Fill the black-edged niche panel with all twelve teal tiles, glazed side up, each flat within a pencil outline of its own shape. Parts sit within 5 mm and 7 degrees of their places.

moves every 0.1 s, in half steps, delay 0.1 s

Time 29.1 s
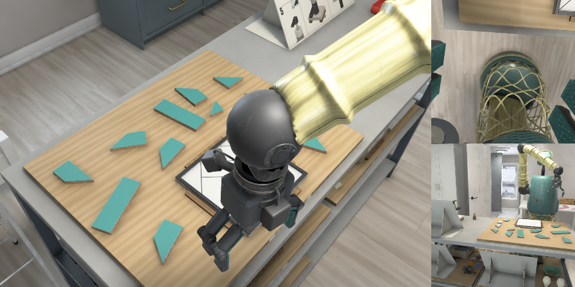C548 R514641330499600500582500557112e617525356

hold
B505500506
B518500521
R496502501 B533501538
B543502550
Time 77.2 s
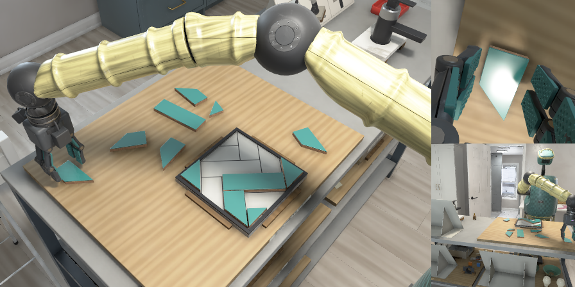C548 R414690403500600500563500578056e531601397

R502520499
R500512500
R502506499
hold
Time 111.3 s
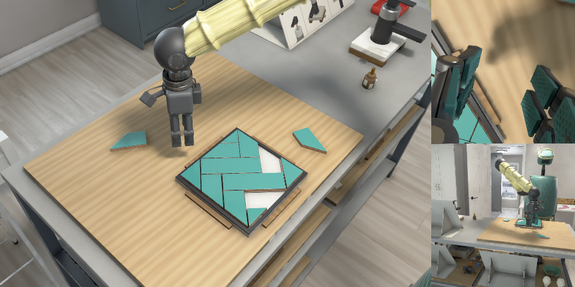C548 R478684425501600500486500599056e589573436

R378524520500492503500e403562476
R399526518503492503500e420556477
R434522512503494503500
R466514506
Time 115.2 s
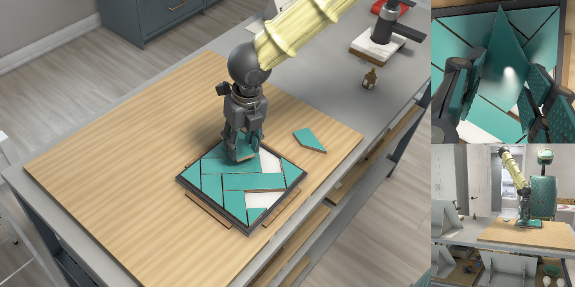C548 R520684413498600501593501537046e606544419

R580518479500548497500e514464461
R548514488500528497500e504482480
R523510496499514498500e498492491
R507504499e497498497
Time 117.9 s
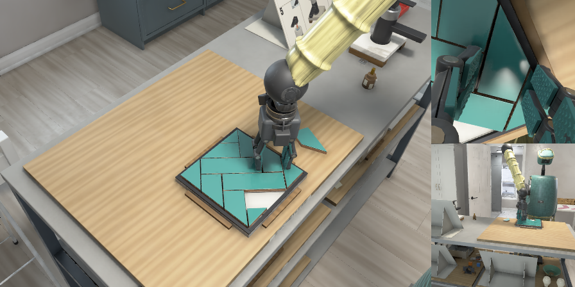C548 R535690410500600501600500506056e608536410

R500484500
R509476508500496500500e533498508
R520474520500492500500e553500518
R538478541500484500500e572506528
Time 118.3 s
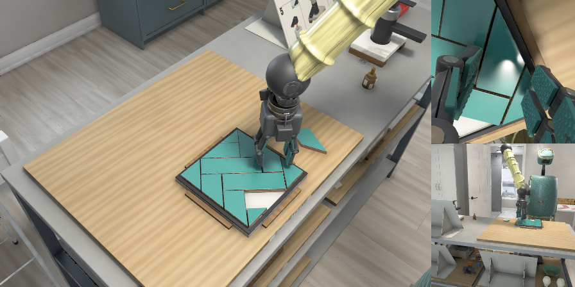C548 R537686411500600501600500508056e612535410

R555488558500478500500e585516538
R567502569500474500500e592526545
R571514574500472500500e587532546
R564522569499472498500e573534542
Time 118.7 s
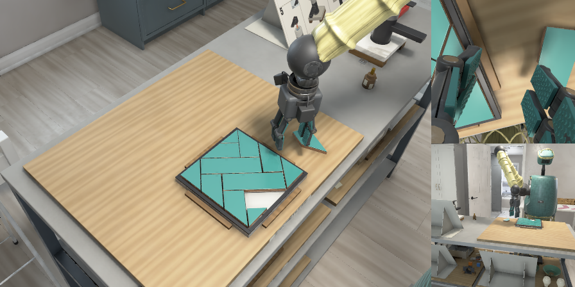C548 R549685424499600500597501525056e630538418

R554524557500476497500e557532533
R536522535502486499500e534522521
R518514518502492499500
R507506508
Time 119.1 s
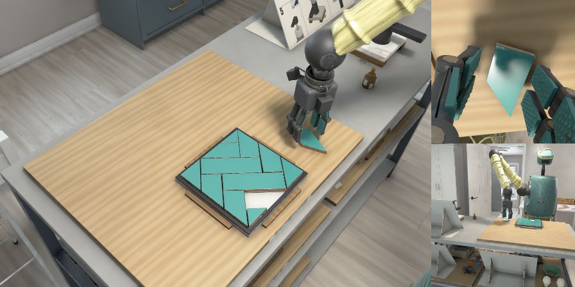C548 R559689435499600499592501539056e643546426

hold
hold
hold
R502512499501502502500
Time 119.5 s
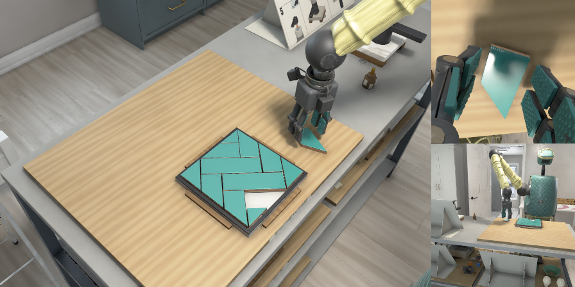C548 R560690435500600500592500540056e643546426

R502522499501504502500
R502522499
R500514500
hold
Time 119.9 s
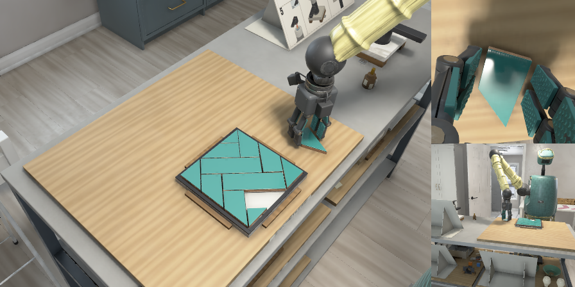C548 R560694435500600500592500538056e640546427

hold
hold
R499500498500500500480
hold
hold
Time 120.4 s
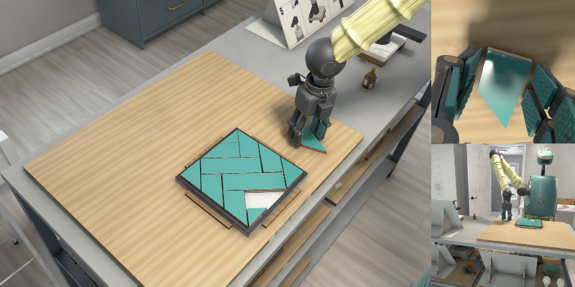C548 R560694435499600500592500538055e640546427

R500500500
R500492500
R500480500e517498496
R496464493500496500500e525492492
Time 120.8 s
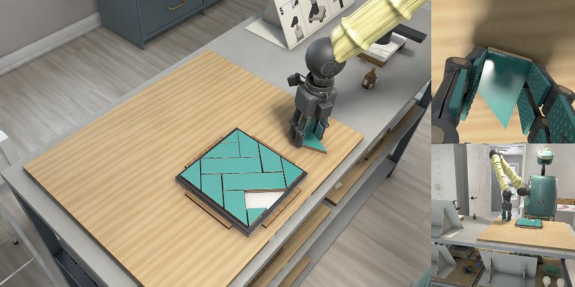C548 R560694435499600500592500538046e640546427

R487450482500488500500e525488486
R473452462500476500500e509490489
R458466439499460498500e486496496
R446482422500446500500e464500502
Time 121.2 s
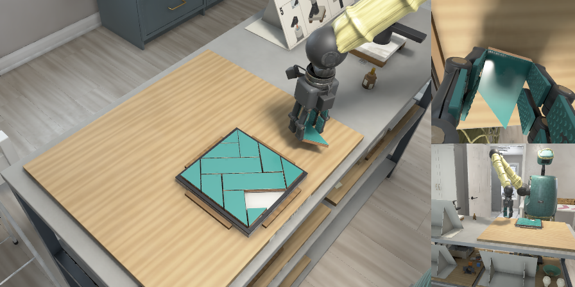C548 R557685431499600501588500547046e645544424

R440494412500440500500e449506505
R436498407498436501500e438508508
R435500406498434501500e433510508
R436504404498434501500e427514507
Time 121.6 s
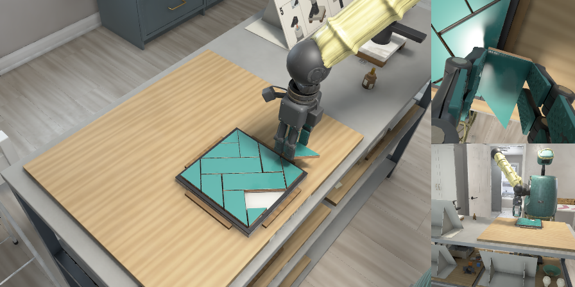C548 R545682413500600501560499580046e633544424

R438510406498436501500e420518505
R440514412498440501500e419518501
R446518422498446501500e423520500
R459518440498460501500
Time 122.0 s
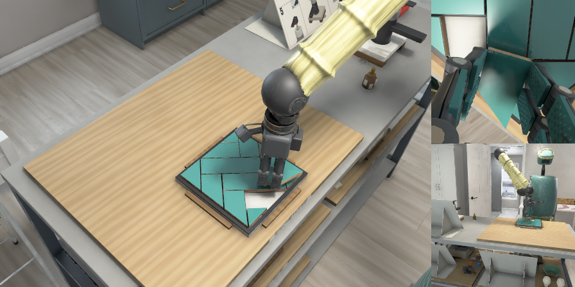C548 R531684393500600501517499599046e615547424

R476514466497476503500
R490508485498488501500
R497504497
hold
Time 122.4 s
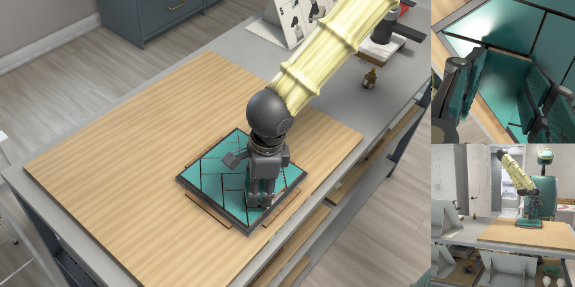C548 R525687384499600500496500600046e606549424

hold
hold
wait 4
R502500499
R503504497
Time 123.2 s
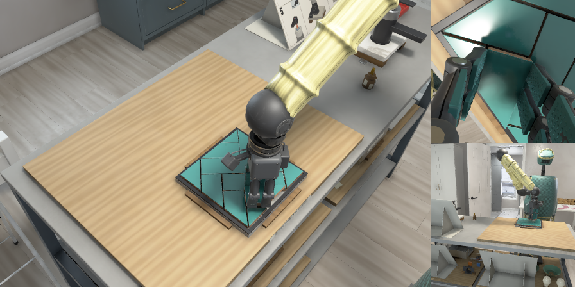C548 R525688384499600500496500600046e606549424

R503506497
R502506499
R500506500
R500506500
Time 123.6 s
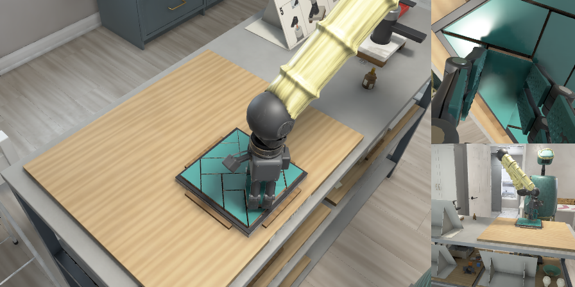C548 R526689384499600500496500600046e605549424

R499506498
R499504498
R500502500
hold
